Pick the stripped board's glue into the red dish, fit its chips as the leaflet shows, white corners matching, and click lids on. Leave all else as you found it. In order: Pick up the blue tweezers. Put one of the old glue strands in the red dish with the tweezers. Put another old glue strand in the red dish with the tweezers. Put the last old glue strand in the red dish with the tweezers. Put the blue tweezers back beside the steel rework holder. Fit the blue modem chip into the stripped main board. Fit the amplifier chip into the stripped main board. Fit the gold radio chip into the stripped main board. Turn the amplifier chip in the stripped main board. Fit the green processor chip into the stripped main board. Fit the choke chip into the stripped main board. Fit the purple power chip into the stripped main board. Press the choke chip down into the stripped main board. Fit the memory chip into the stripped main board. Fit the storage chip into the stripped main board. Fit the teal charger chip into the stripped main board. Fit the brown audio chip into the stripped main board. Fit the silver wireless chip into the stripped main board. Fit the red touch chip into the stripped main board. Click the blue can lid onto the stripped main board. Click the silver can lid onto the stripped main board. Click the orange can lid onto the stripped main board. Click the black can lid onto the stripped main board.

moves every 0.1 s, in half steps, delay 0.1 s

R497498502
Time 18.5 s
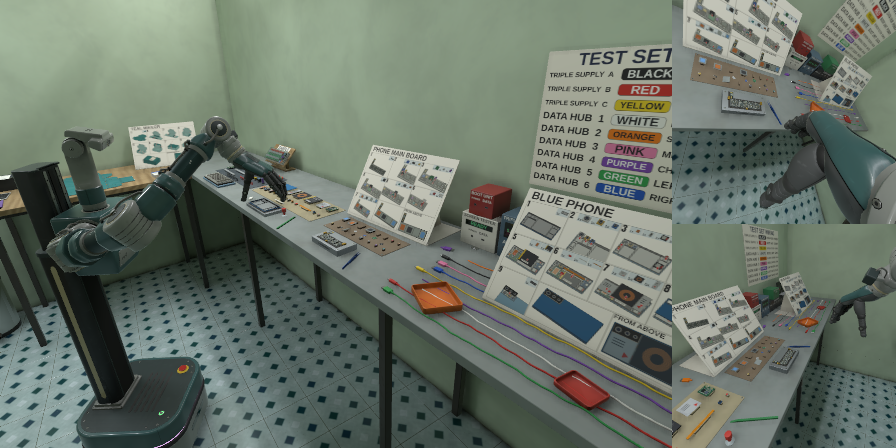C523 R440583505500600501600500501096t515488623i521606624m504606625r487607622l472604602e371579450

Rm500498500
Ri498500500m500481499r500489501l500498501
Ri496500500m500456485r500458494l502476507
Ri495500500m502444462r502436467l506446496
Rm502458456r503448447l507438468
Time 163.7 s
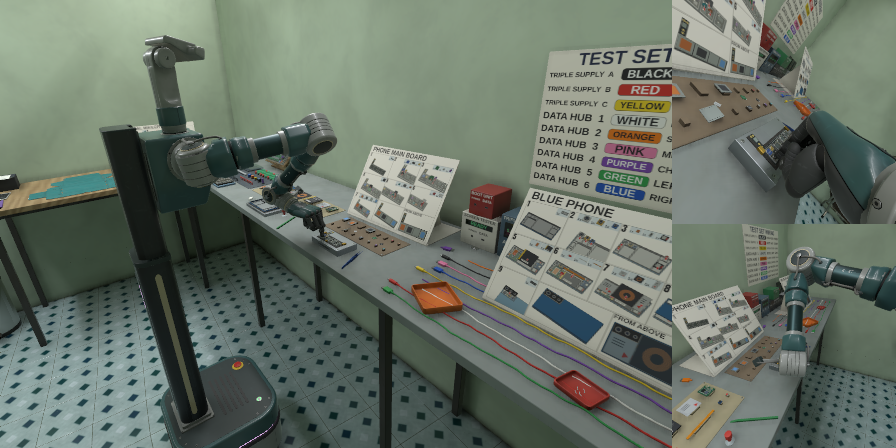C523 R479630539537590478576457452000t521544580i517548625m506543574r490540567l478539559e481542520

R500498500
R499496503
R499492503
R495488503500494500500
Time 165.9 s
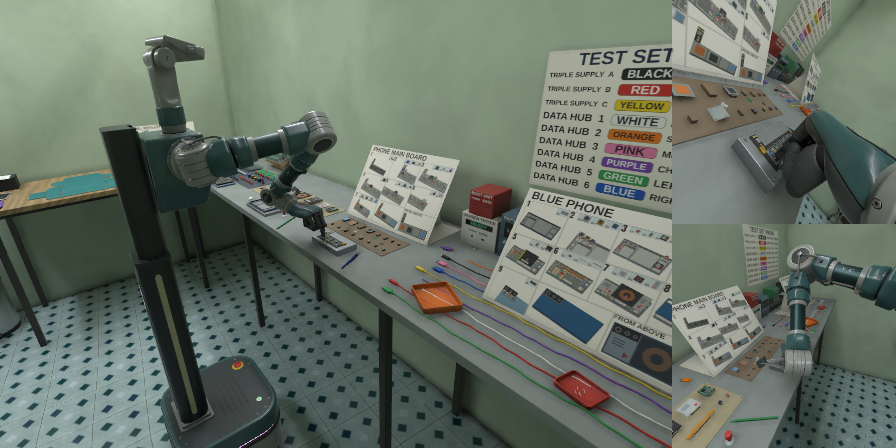C523 R480630539538590481580457458000t521544580i517548625m506543574r490540567l478539559e481541519

R496500500499508498500
R494500499500506500500
R494500499500506500500
R494500499500508500500
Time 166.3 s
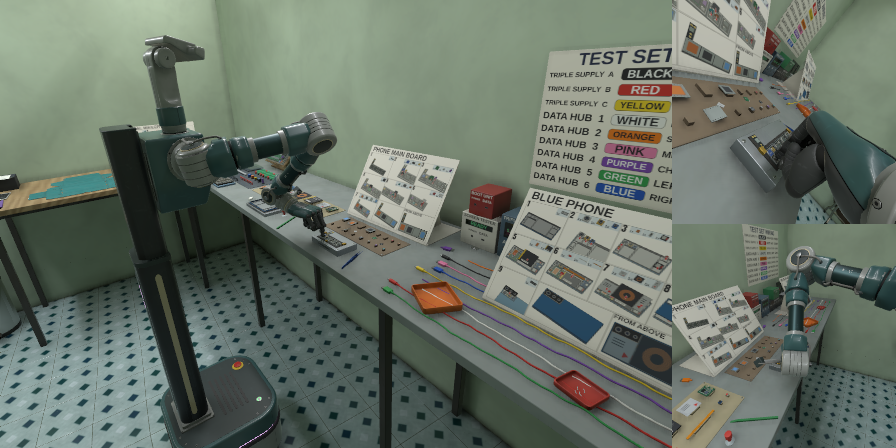C523 R479630539537590479578457454000t521544580i517548625m506543574r490540567l478539559e481542519

R496500500500508500500
hold
hold
R498498501
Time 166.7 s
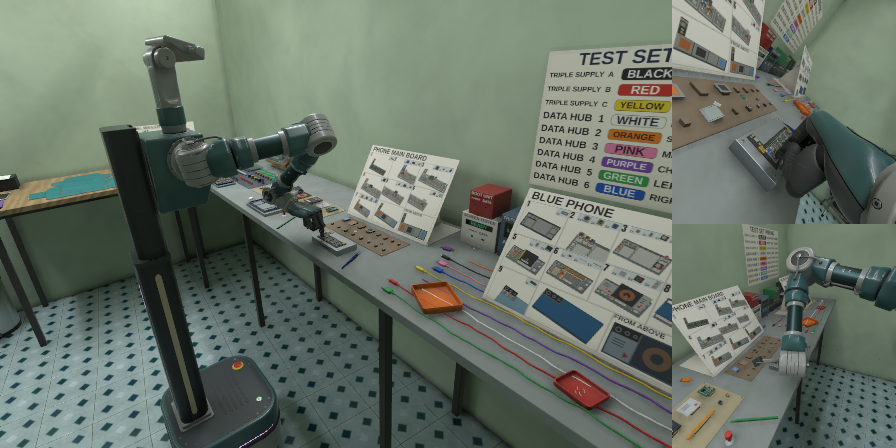C523 R479630539536590477576457451000t521544580i517548625m506543574r490540567l478539559e481543520

R500498500
R500496500
R498494501
R497488502500494500500
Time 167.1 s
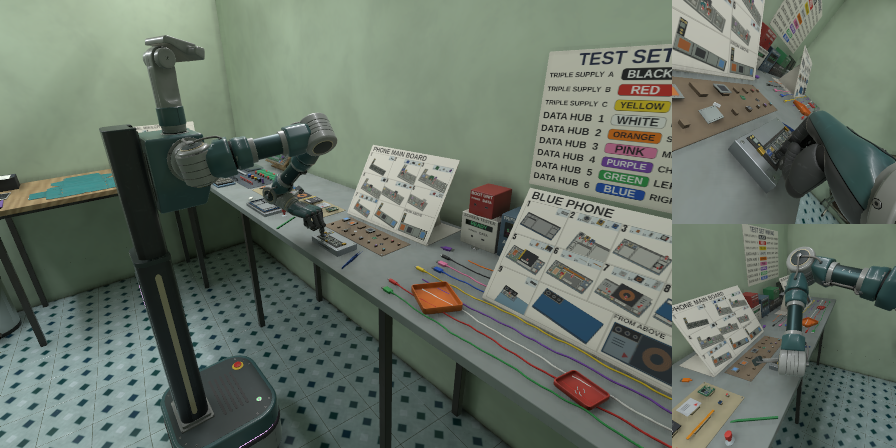C523 R479630539536590477576457451000t521544580i517548625m506543574r490540567l478539559e481542519

R495486503500490500500
R494490501
R497494502499496498500
hold
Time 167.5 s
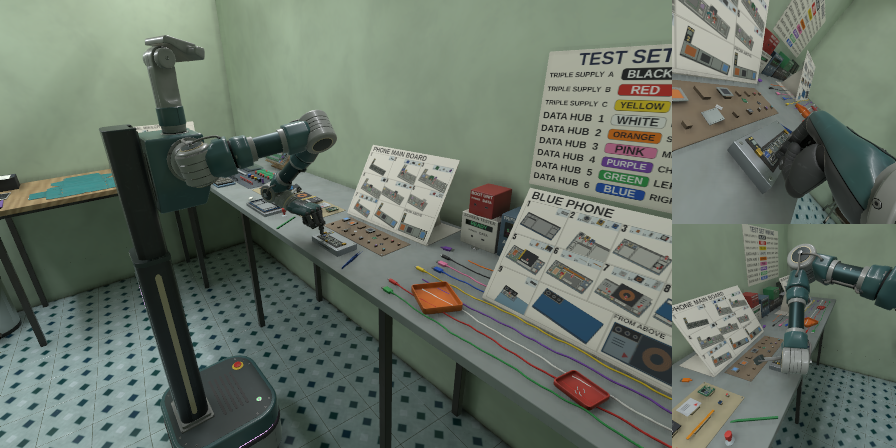C523 R479628539537590479578457455000t521544580i517548625m506543574r490540567l478539559e481540519

hold
R497500499
hold
hold
R496500500
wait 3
R500502500500496500500
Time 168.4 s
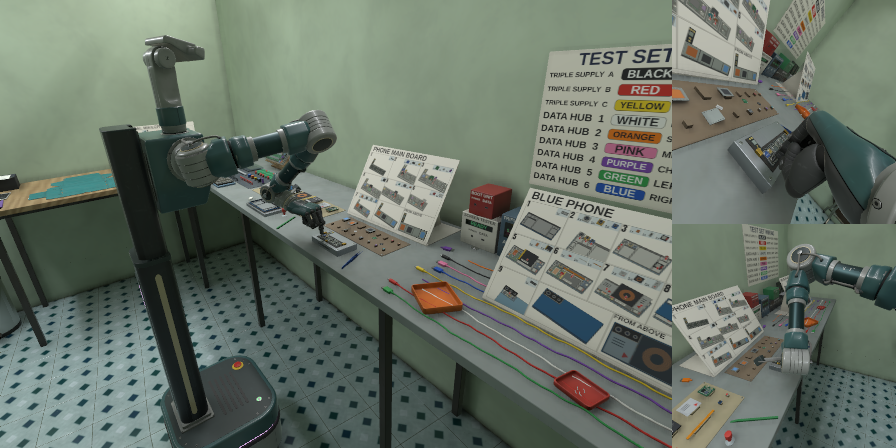C523 R479628539538590479578457455000t521544580i517548625m506543574r490540567l478539559e481540519

R502506499500492500500
R501508497500492500500
R501506497500494500500
R499506498
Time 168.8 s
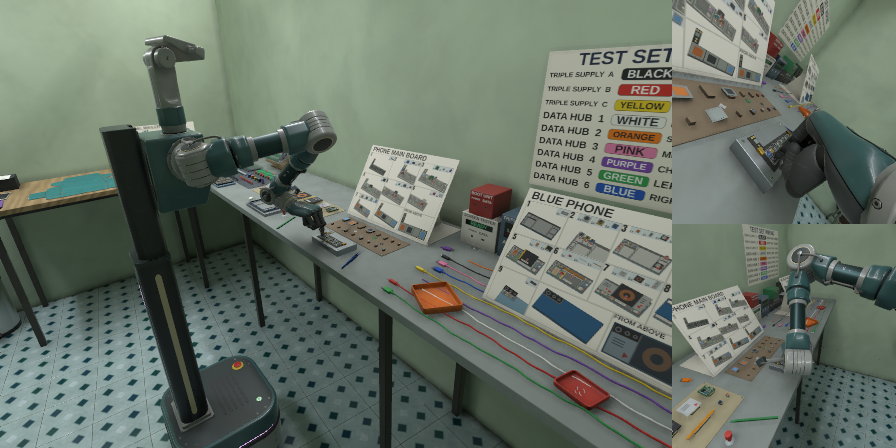C523 R479630539538590480580457459000t521544580i517548625m506543574r490540567l478539559e481541519

R498506501
hold
R498504501
R496502500502502499500
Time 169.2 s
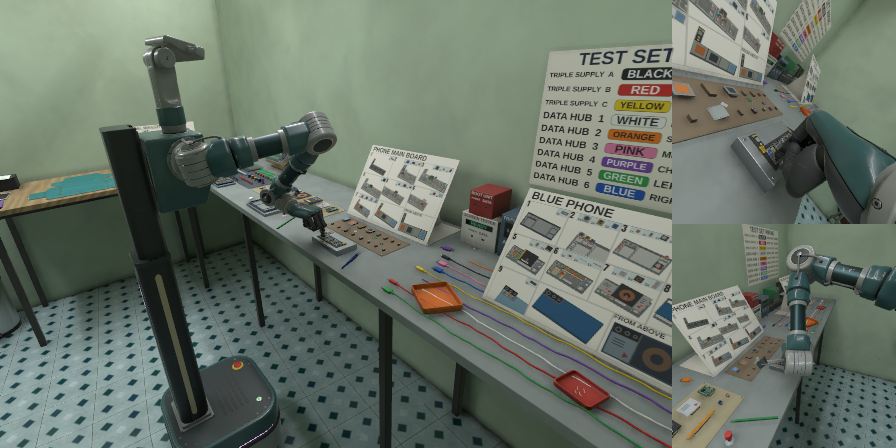C523 R479630539539590481581457459000t521544580i517548625m506543574r490540567l478539559e481541519

R496502500500506500500
R494502499500508500500
R496502500500508500500
R494502499500508500500
